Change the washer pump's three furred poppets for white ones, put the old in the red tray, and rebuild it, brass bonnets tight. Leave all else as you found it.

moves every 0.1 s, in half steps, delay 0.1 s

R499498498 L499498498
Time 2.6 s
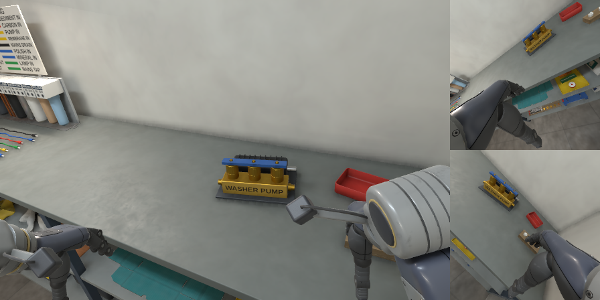C531 R545600331500600500526500597096t515488623i521606624m504606625r487607622l472604602e564612269 L432605334500600500474500403096t515512623i521394624m504394625r487393622l472396602e366603298

R499496498 L499496498
R499488498e500490500 L501488497e501490502
R501476497e500478500 L501476497e500476500
R501466496e500468500 L501466496e500468500
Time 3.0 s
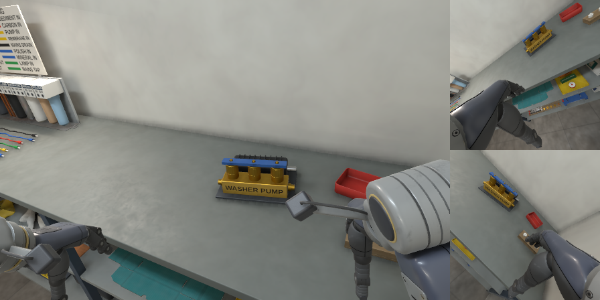C531 R545598331500600500526500597096t515488623i521606624m504606625r487607622l472604602e564611269 L432603334500600500474500403096t515512623i521394624m504394625r487393622l472396602e366602298

R501456496e498460501 L499456496e503462501
R499452498e497456503 L499452498e505458502
R499458498e498460501 L499458498e503462503
R499460498e500460500 L501460497e501460502
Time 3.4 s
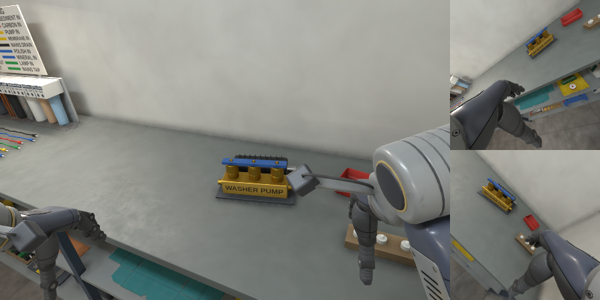C531 R545589331500600500526500597096t515488623i521606624m504606625r487607622l472604602e563602269 L432593334500600500474500403096t515512623i521394624m504394625r487393622l472396602e367594298

R499456498e500458500 L501456497e501458502
R501456497e498458501 L499456498e501458502
R501454497e498458501 L499454498e501456502
R499456498e500458500 L499456498e500456500
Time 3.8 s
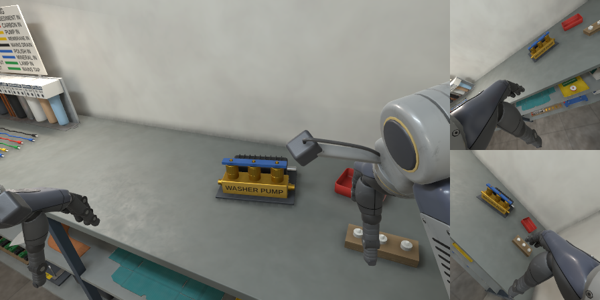C531 R545579331500600500526500597096t515488623i521606624m504606625r487607622l472604602e563592269 L432584334500600500474500403096t515512623i521394624m504394625r487393622l472396602e367584298

R499458498e500458500 L501458496e500458500
R499458496e500460500 L501458496e501460502
R501456496e500458500 L499456498e503458501
R501460497e500462500 L499460498e501462502
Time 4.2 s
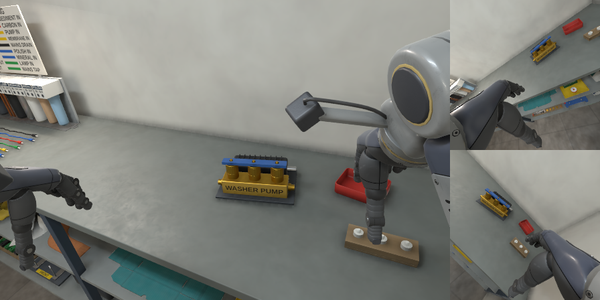C531 R545569331500600500526500597096t515488623i521606624m504606625r487607622l472604602e563583269 L432574334500600500474500403096t515512623i521394624m504394625r487393622l472396602e367574298

R501460497e498462501 L501458497e501460502
R499456498e498458501 L501456497e501458502
R499454498e498456501 L499454498e501456502
R499458496e500458500 L499458496e500460500
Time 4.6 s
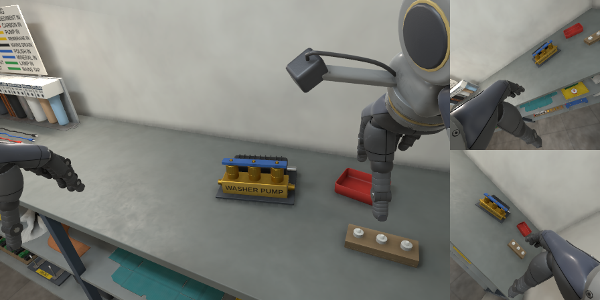C531 R545560331500600500526500597096t515488623i521606624m504606625r487607622l472604602e563573269 L432565334500600500474500403096t515512623i521394624m504394625r487393622l472396602e367565298

R499466496e502466499 L499466496e500466500
R501476497e502476499 L501478497e498476501
L501488497
hold
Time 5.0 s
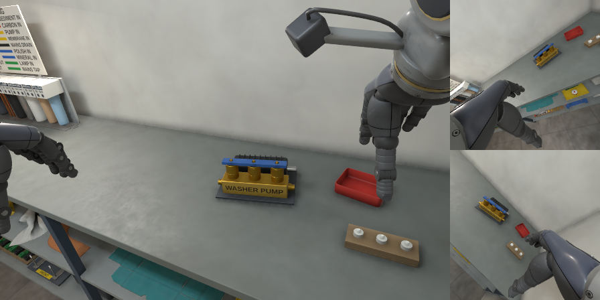C531 R545553331500600500526500597096t515488623i521606624m504606625r487607622l472604602e564566269 L432558334500600500474499403096t515512623i521394624m504394625r487393622l472396602e366557298

R499498498 L499498498
hold
hold
hold
B503502499
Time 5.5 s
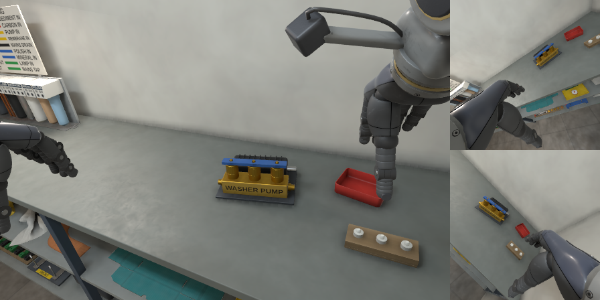C531 R545554331500600500526500597096t515488623i521606624m504606625r487607622l472604602e564565269 L432558334500600500474499403096t515512623i521394624m504394625r487393622l472396602e366557298

B509507495
B516513490
B524519486
B532524483
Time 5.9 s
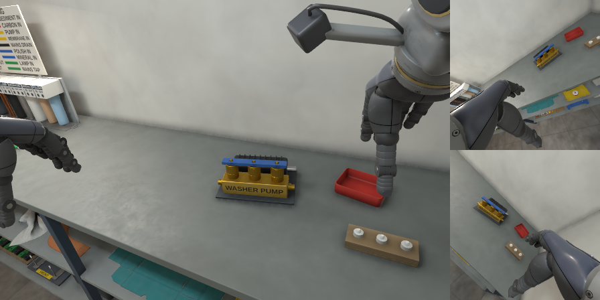C531 R546553333500600500528500596096t515488623i521606624m504606625r487607622l472604602e563565272 L433558337499600500472500404096t515512623i521394624m504394625r487393622l472396602e366557303

B538529479
B543533476
B547536473
B550537472
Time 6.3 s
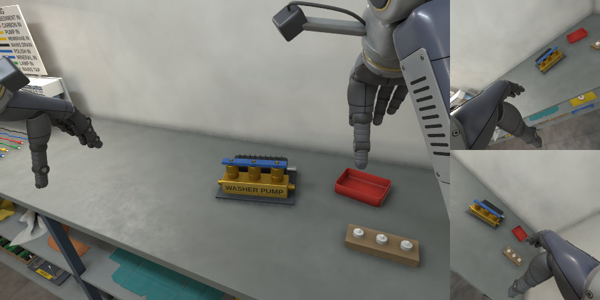C531 R546554350500600500535500594096t515488623i521606624m504606625r487607622l472604602e558565288 L433558363500600500465499406096t515512623i521394624m504394625r487393622l472396602e365557337

B552538471
B553539470
B552539470
B550538472
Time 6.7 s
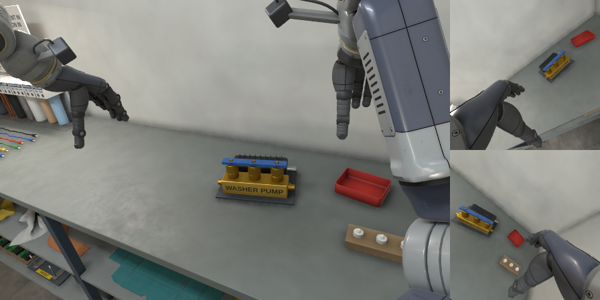C531 R548554366500600500542500591096t515488623i521606624m504606625r487607622l472604602e556565302 L437558388500600500458500409096t515512623i521394624m504394625r487393622l472396602e366557363

B547536474
B543533476
B538529478
B532524481
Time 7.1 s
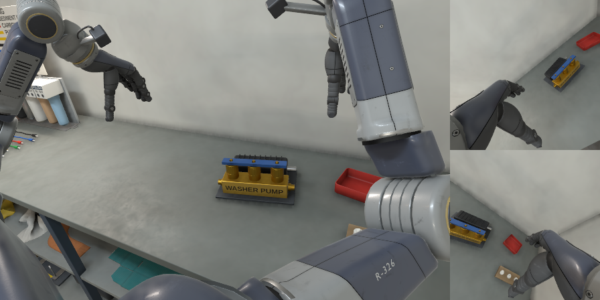C531 R551554383500600500549500587096t515488623i521606624m504606625r487607622l472604602e554565318 L442558415500600499451499413096t515512623i521394624m504394625r487393622l472396602e369557395

B525519486
B518514490
B510508494
hold
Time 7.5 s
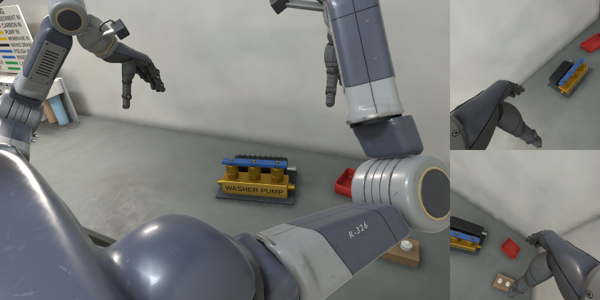C531 R554554393500600500553500585096t515488623i521606624m504606625r487607622l472604602e553565327 L447558429500600499447499415096t515512623i521394624m504394625r487393622l472396602e373557413

hold
hold
hold
hold
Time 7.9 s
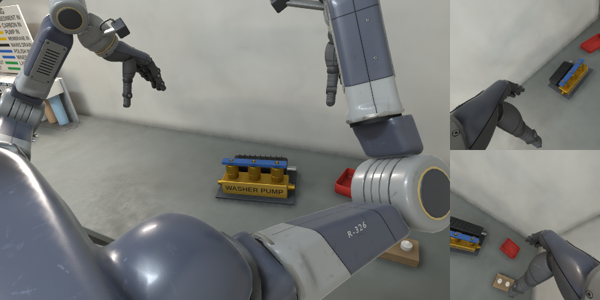C531 R554553392500600500554500584096t515488623i521606624m504606625r487607622l472604602e553565328 L447558428500600500446500416096t515512623i521394624m504394625r487393622l472396602e373557414

hold
hold
hold
hold
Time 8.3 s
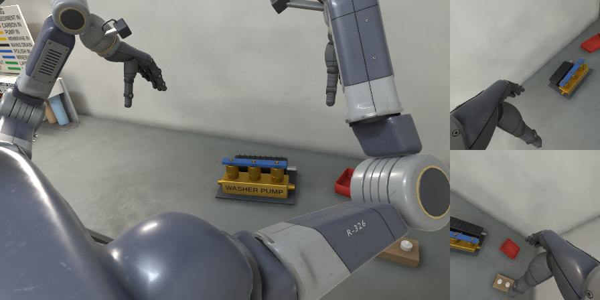C531 R554554393500600500554500584096t515488623i521606624m504606625r487607622l472604602e553565328 L447558430500600499446499416096t515512623i521394624m504394625r487393622l472396602e373557414

hold
E498505
E492527
E484558
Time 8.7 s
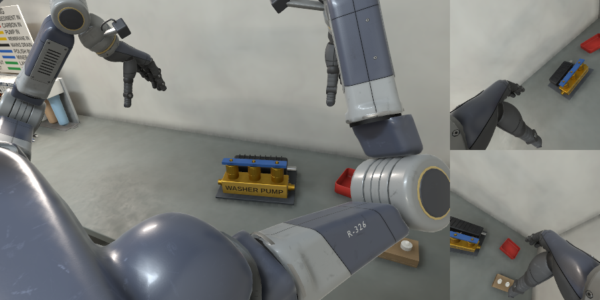C531 R554554392500600500554500584096t515488623i521606624m504606625r487607622l472604602e553565328 L447558429500600500446500416096t515512623i521394624m504394625r487393622l472396602e373557414

E475589
E470606
E470604
E477582
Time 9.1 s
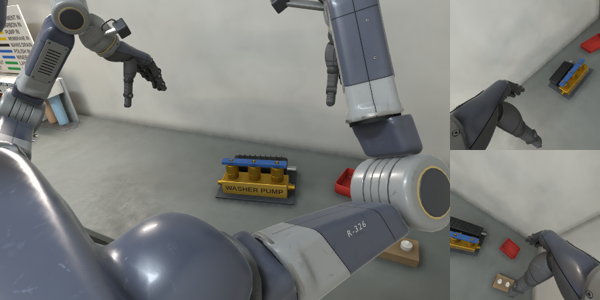C531 R554554393500600500554500584096t515488623i521606624m504606625r487607622l472604602e553565328 L447558429500600500446500416096t515512623i521394624m504394625r487393622l472396602e373557414

hold
hold
hold
hold
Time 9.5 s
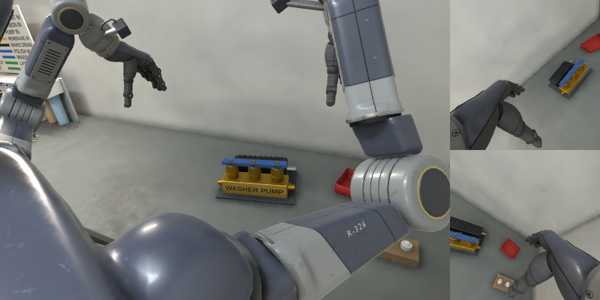C531 R554554393500600500554500584096t515488623i521606624m504606625r487607622l472604602e553565328 L447558429500600500446500416096t515512623i521394624m504394625r487393622l472396602e373557414

hold
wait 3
Lr500504501
Li501500500m501500500r500524499l501512505
Li502500500m502500500r501557481l504543504
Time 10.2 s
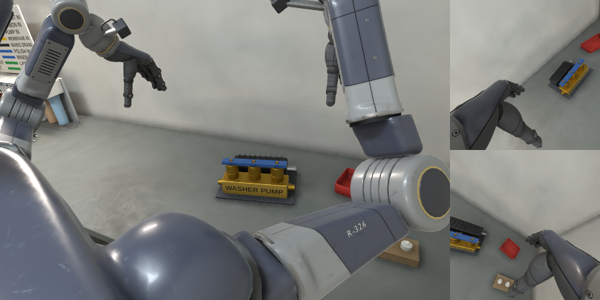C531 R554554393500600500554500584096t515488623i521606624m504606625r487607622l472604602e553565328 L447558429500600500446500416096t515512623i521394624m504394625r488397622l472396603e373557414

Li502500500r502558455l507562480
Lr503535451l505547455
Lr501509469l502519458
Ll500501480
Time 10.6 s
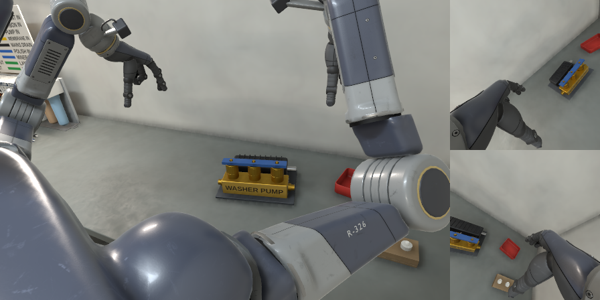C531 R554554393500600500554500584096t515488623i521606624m504606625r487607622l472604602e553565328 L447558429500600500446500416096t515512623i523394624m506394625r490460575l478462573e373557414

Lr500500495l501499493
Lr500499497l500499497
Ri499500500m500490500r500497501 Lr500500498l501500498
Ri497500500m500466493r500476499l501488505 Lr500500499
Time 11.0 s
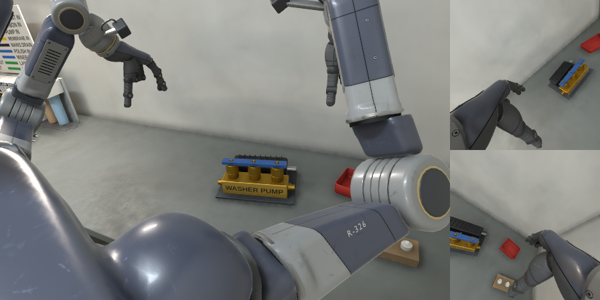C531 R554554393500600500554500584096t515488623i521606624m504606625r487607622l472604602e553565328 L447558429500600500446500416096t515512623i523394624m506394625r490460567l478461560e373557414

Ri495500500m501446471r501442481l505457504
Ri495500500m502453457r502442455l507438480
Rm501476463r503465451l505453456
Rm501493482l502481459
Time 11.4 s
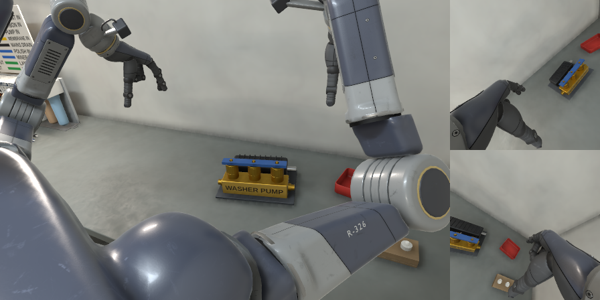C531 R554554393500600500554500584073t515488623i516605624m505547589r489543589l478546594e553565328 L447558429500600500446500416096t515512623i523394624m506394625r490460566l479461560e373557414

Rm501498493l500499478
Rm500500495l501500495
Rm500500496r500501496l501501497
hold
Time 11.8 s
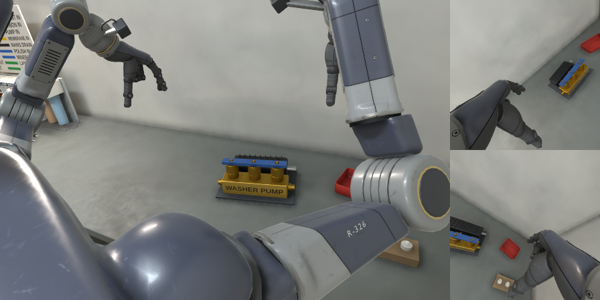C531 R554554393500600500554500584072t515488623i515605624m506544576r490539570l479538562e553565328 L447558429500600500446500416096t515512623i523394624m506394625r490460566l479461560e373557414

Rl500500498
Rt500501500i500498501l500500499 Lt500499500i500502500m500501500
R493506502500498500500t500509502i500485502e501500499 L501506499500502500500t500491501i500512501m500509500
R485518510500494500500t500513501i500483499e504504493 L504514501501506499500t500488501i501515501m500512500e491508497
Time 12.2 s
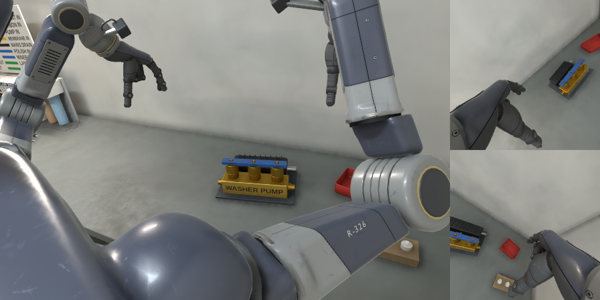C531 R554554393500600500554500584070t515489623i515604624m506544574r490540566l479539560e553565328 L447558429500600500446500416096t515511623i523397625m506395625r490460566l479461560e373557414

R475532520501494499500t500514499i500487496e507508490 L506524506501510499500t500486501i501513500m500512500e481510493
R465542528500494500500t500511494i500490485e507508487 L507534507500510500500t500489500i500512500m500512500e476508491
R461548532501492501500t500511488i501489484e505506491 L509542508500510500500t500490500i500505500m500512500e474508489
R460550533501492501500t500511485i501490489e500516500 L510546510500510500500t500495500i500504500m500505500e481518493
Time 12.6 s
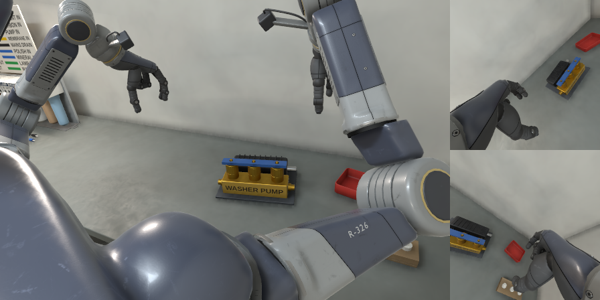C531 R548562398500600500549500587041t515507621i515581615m506544574r490540566l479539560e554566326 L449565431500600500440500420066t515494624i524415625m506412625r490460566l479461560e370559413

R457550533500492500500t501512488i501497496 L513548510500510500500t500499500i500501500e490530499
R458552535500492500500t501505493i501496499 L513548510501510499500t500492500i500505500m500503500r500500499l500499499e499538501
R458550535500494500500t500502498 L512548511501510499500t500497500i500501500m500503500e499538501
R458550535500494500500t500501500i500499500 L512548511500510500500t500492500i500505500m500505500l500500499e499536499
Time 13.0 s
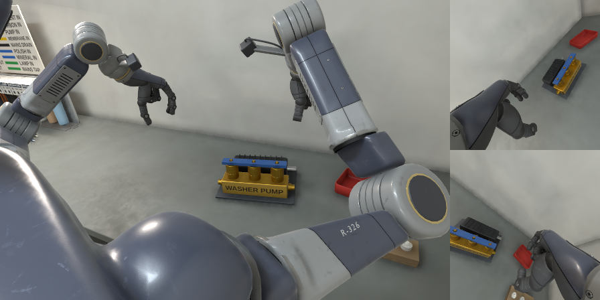C531 R539574407500600499544500590025t517518606i517574607m506544574r490540566l479539560e553571328 L452576434500600500434500425055t515488625i524419625m506417625r490460566l479461559e367564412

R460550533501492501500t500505499i500497499m500500498r500500498l500500499 L512548511500510500500t500502500i500499500m501500500l500500501
R460550533503492500500t501503500i500499500m501500500r500500499l500499500 L513548510500510500500r500500501
R458550532501492499500t500503499i500496499m500500499l500500499 L513548510500510500500m500499500e513548501
R460552533500494500500t500498500i500501500m500500501r500500501l500500501 L513548510501510499500e510548498
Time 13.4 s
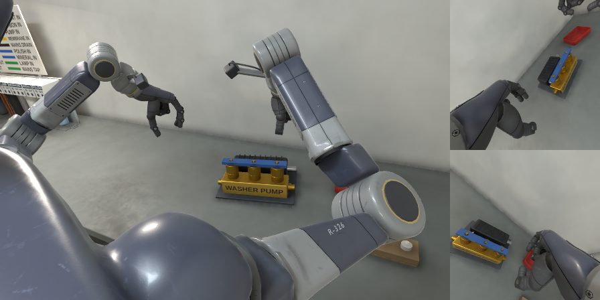C531 R529585415500600500539500592021t517522606i517571607m507544574r490540565l479539559e549578332 L454587437500600500428499430055t515488625i524419625m507418625r490460566l479461560e367572412

R460550533501494501500t500499500 L513548510501508499500e504538496
R460550533500492500500i500502501 L512548511500508500500e504532496
R460550533500492500500e471530522 L512544511500510500500e504530496
R461550532501494501500 L511540508500510500500e504526496
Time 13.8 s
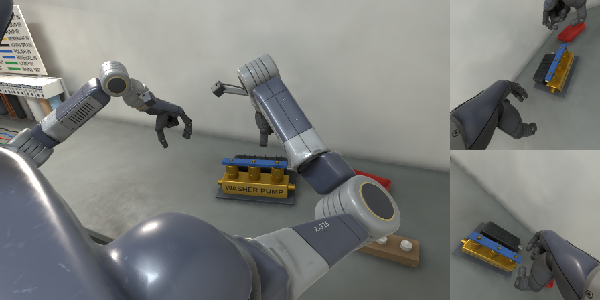C531 R520597423500600499533501594022t517521606i517572607m506544574r490540566l479539560e544583337 L457598440500600499424500435056t515489625i524418625m506418625r490460566l479461560e368581411

R465548530501494501500 L509532505501510499500
R472544529501492499500 L507524504501510499500
R479538524501492499500 L504516501500506500500
R485532519500494500500 L501506499
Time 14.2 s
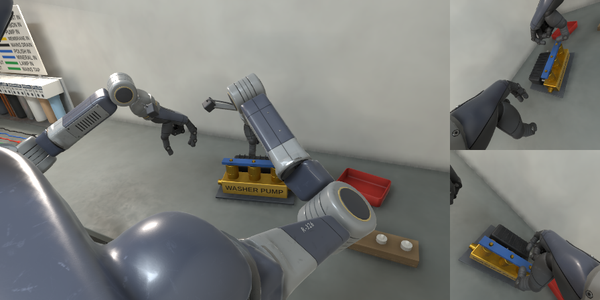C531 R513607431500600500528500596022t517521606i517572608m506544574r490540566l479539560e539588341 L459605442500600500419500442056t515489625i524418625m506418625r490460566l479461560e368587410

R490520510500494500500
R496508504
R499502499 L501498496
hold
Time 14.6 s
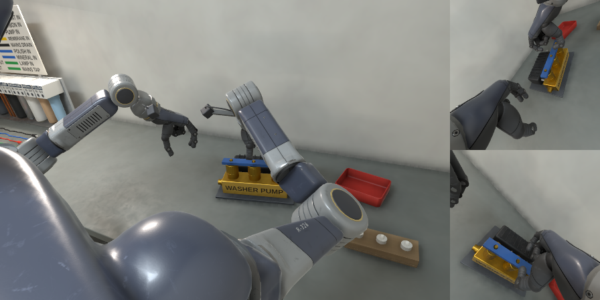C531 R511611434500600499525500597022t517521606i517572608m506544574r490540566l479539560e536590342 L459606442500600500419500442056t515489625i524418625m506418625r490460566l479461560e368587410

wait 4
R501498496 L501498496
hold
R500498494
hold
hold
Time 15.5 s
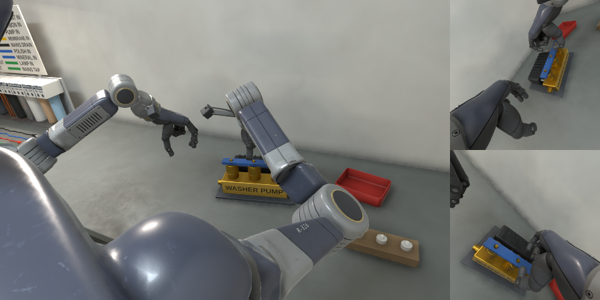C531 R511611433500600500525500597022t517521606i517572608m506544574r490540566l479539560e537590342 L459606442500600500419500442056t515489625i524418625m506418625r490460566l479461560e369587410

R504520498
R507540501t500504500i500496500
R507546501t500505500i500495500 L500498497
R503540497i500495500
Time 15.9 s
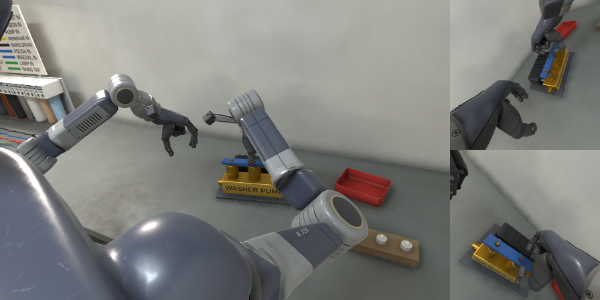C531 R512619434500600499525500597017t517524606i517569608m506544574r490540566l479539560e536594340 L459606442500600500419500442056t515489625i524418625m506418625r490460566l479461560e369587410

R500522497i501495500
Rt501502500i501495500
R500498497t501502500i501495500
Rt501503500i500501500
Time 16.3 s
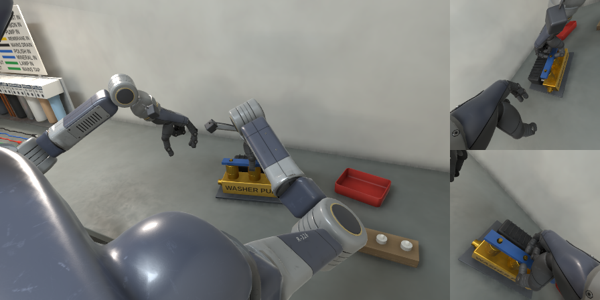C531 R512622434500600500525500597012t517527606i518564608m506544574r490540566l479539560e536596340 L459606442500600500419500442056t515489625i524418625m506418625r490460566l479461560e369587410

Rt500503500
Rt500501499i500496498l500500499
Rt500504498i501490497m500500497r500500497l501500498
Rt500509496i502487494l501500497
Rt501510496m500500497r500500497
Rt501512495i502487494m500500497r500500497l501500497
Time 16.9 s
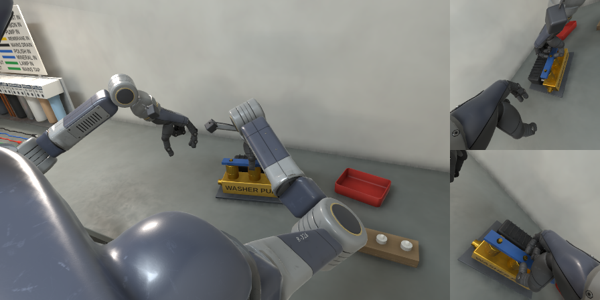C531 R512622434500600500525500597010t517528606i518563608m506544572r490540564l479539558e536596340 L459606442500600500419500442056t515489625i524418625m506418625r490460566l479461560e369587410

R500498497m500500497r500500497
R500488497t501511495m500500497r500500497l500500498
R500476497m500500497r500500497l500500498
R500464497e506478506
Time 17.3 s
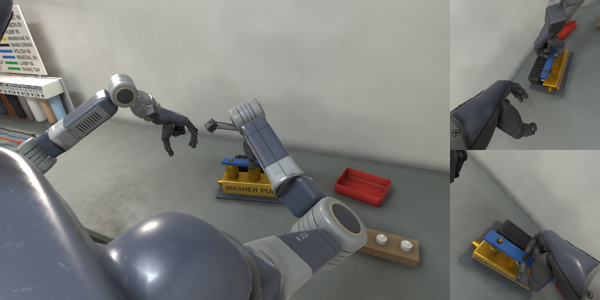C531 R512621434500600499525501597010t517529607i518563608m506544568r490540560l479539555e536595340 L459606442500600500419500442056t515489625i524418625m506418625r490460566l479461560e369587410

R503460491m500500497r500501498l500501498
R519464468
R540472444
R562484421t497512494m500501498r499501499l500501499
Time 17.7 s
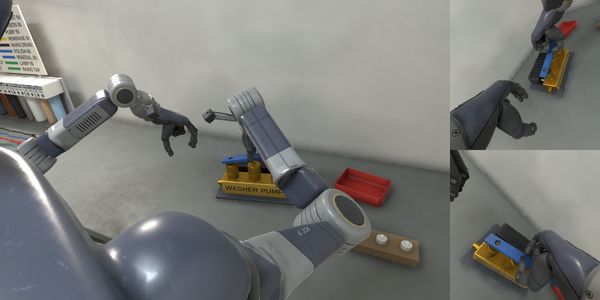C531 R512614431500600500524500597009t521529607i518563608m506544565r491540558l479540552e538592340 L459606442500600500419500442056t515489625i524418625m506418625r490460566l479461560e368587410

R560496408e545528427
R558500408501496501500e541528423
R555500411500492500500r500501499l500501499e534528421 L500498497500504500500t500495500i500504500m500504500
R552500411497492500500e527526420 L506500497500516500500t500494500i500503500m500503500r500500499l500500499
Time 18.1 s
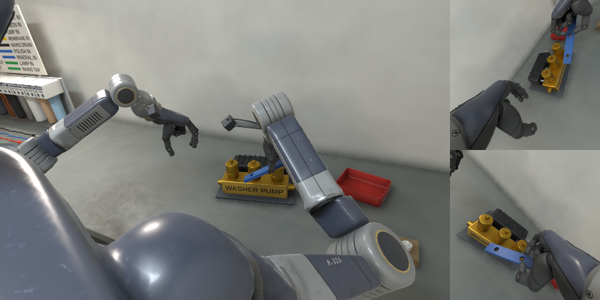C531 R527612411500600501523499597010t519529608i518563608m506545563r490541557l478541552e549600319 L460606441500600500418500442056t515489625i524418625m506418625r490460566l479461560e369587410

R555498411499492501500e521524418 L516500498500530500500t501481497i499509499m500509498r500500497l500500498
R558500411500490500500 L527500495500536500500t500497500i500502500m500502500r500499500l501500500
R558500411500490500500 L535502492501538499500t500504500r500500501
R556500410499492501500 L542502493503538500500l500500501
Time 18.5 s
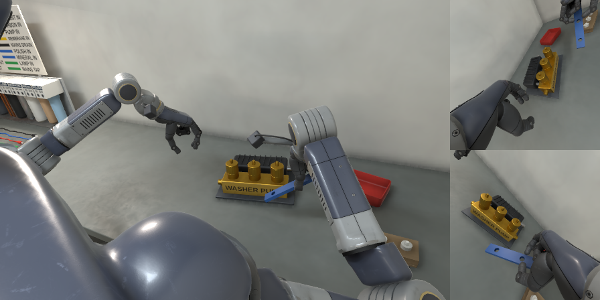C531 R538612394500600501517499598010t519529608i518563608m506545563r490542556l478542551e552604305 L463606441500600499409500459036t516476623i523425625m506425624r490460565l479461559e371587411

R555500411497492500500 L545502493500538500500
R553506413499492499500e493518424 L545502493500536500500
R555516414500492500500e484520424 L545502493500536500500
R549534420499492501500 L545502493500538500500
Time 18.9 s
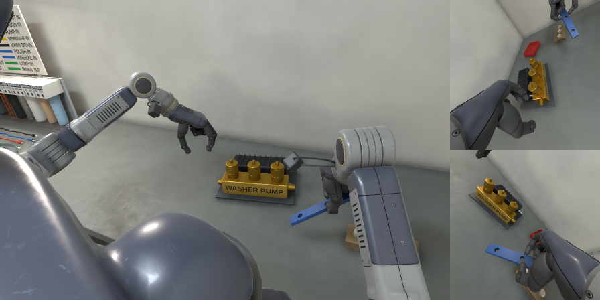C531 R550613374500600500511500599010t519529608i518563608m506545563r490542556l478542551e551610287 L473607440500600500401500487046t515484624i524423625m506423625r490460566l478461560e381587415

R545552427499492501500t498512493r500501499 L547502495501538499500
R542564433499492499500 L547502495501536499500e557484513
R538570437499492499500 L545502493500536500500
R531574447500492500500 L545502493500536500500
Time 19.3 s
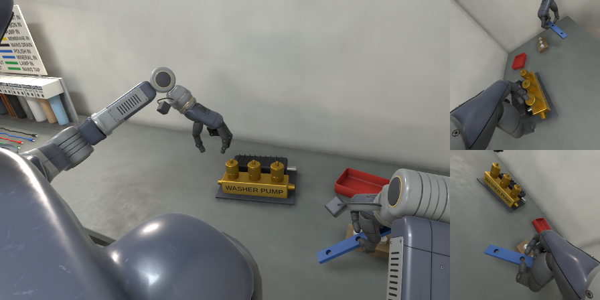C531 R561624357500600500505500600010t517529608i518563609m506545563r490543556l478542551e542618273 L484607439500600500401500516046t515484624i524423625m506423625r490460566l478461560e393585418

R525576460500492500500 L544504495501538499500
R514572477499494499500e463524487 L535512495501538499500
R503564491e467520494 L524518495500536500500
R497550497e475518501 L510520498500536500500
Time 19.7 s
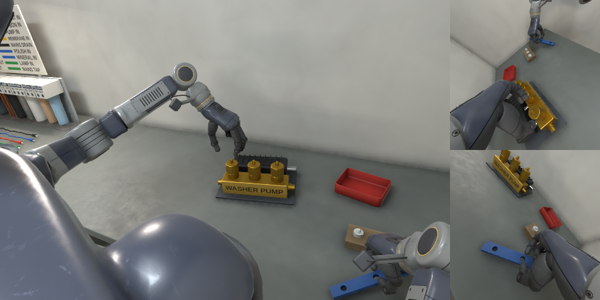C531 R567641348500600500499500600010t516529607i518563609m506545563r490543555l478542551e531626267 L494609438500600500410500544046t515484624i524423625m506423625r490460566l478461560e407582418

R497534500t501509496i502490495e482512502 L500516500501534499500
R497516500t500503499i500496499e493504502 L497508497501522499500
R496510499t500499500i500501500
R499514499t500497500i500502500
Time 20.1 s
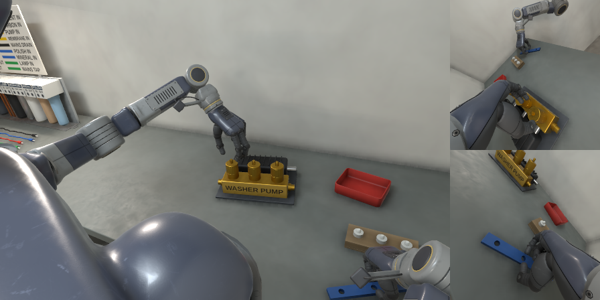C531 R567648348500600500499500600010t516529607i517564609m506545563r490543555l478542551e526628267 L495613437501600500423500564046t515484624i524423625m506423625r490460566l478461560e415580418

R499516499t500496501i499503500
R499508499t500495500i500504500
Rt500491501i499511501m500499505r500499504l500498504
Rt500491501i498511501m500498507l500499503
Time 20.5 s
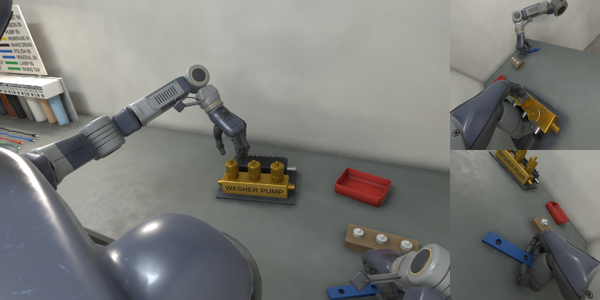C531 R567650348500600500499500600013t516526606i518565607m506545563r490543555l478542551e525629267 L495613437500600500423500564046t515484624i524423625m506423625r490460566l478461560e415580418

Rt500492501i498510501m500499507r500498506l501498505
Ri499507501m500500506r500499503l501500503
Rt501499500i500500501m500501505r500499506l501499505
Rt501505499i501494499m500500501r500500503l500500502 L497500500
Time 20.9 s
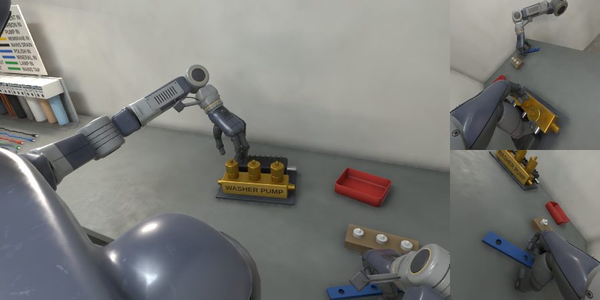C531 R567650348500600500499500600025t516519606i516575607m506543571r490541562l479540556e525629267 L495613437500600500423500564046t515484624i524423625m506423625r490460566l478461560e415580418

Rt501509498i501489498m500500497r500501499l500500499
Rt501512497i502488497r500500497
Rt501509498i501493498m500500497r500500497l501501498
Rt500494502i498508503m500500504r500500502l501499503
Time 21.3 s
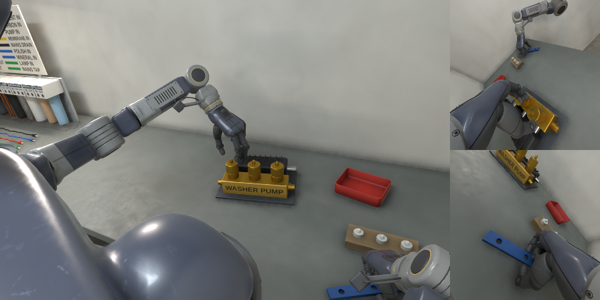C531 R567650348500600500499500600012t516527604i518565605m506543571r490541562l478540557e525629267 L495613438500600500423500564046t515484624i524423625m506423625r490460566l478461560e415580418

Rt500492503i498511504r500500502l500499503
R497490500t500491503i498511503r500500502 L499508499
R499472499t500493502i498509502r500500502l500500501 L499522499
R500450500t500499500i499504501 L499532499
